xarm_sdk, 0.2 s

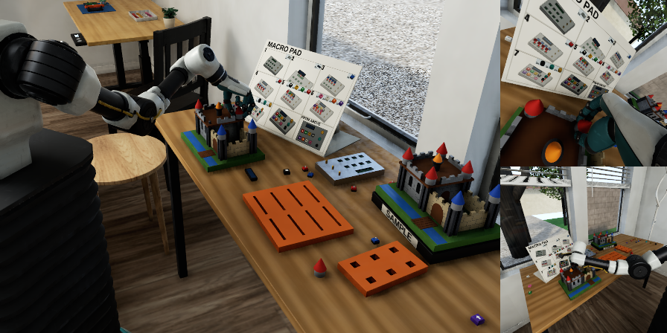R 680 -265 112, 1 -6 -100, 63 -78 6, 15, tips 15 31 124, 24 60 126, 6 62 125, -10 43 56, -22 41 51. Base. Camera -576 -905 728, 78 37 -50, 43 -90 0
arm.set_servo_cartesian([680.0, -265.1, 111.8, 176.8, 1.5, 38.7])
arm.set_gripper_position(136)
arm.move_thumb(15.3, 30.6, 124.1)
arm.move_index(24.1, 59.6, 125.6)
arm.move_middle(5.9, 62.4, 124.5)
arm.move_ring(-10.0, 42.5, 55.8)
arm.move_little(-21.8, 41.5, 51.3)
base.move(0.0, 0.0, 0.0)

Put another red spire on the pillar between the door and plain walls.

arm.set_servo_cartesian([680.3, -264.3, 111.7, 176.7, 1.5, 38.7])
arm.set_gripper_position(14)
arm.move_thumb(14.3, 30.6, 124.1)
arm.move_index(24.1, 58.6, 125.6)
arm.move_middle(5.9, 61.4, 124.5)
arm.move_ring(-10.5, 42.1, 56.3)
arm.move_little(-21.1, 40.7, 52.0)
base.move(0.1, 0.1, 0.0)
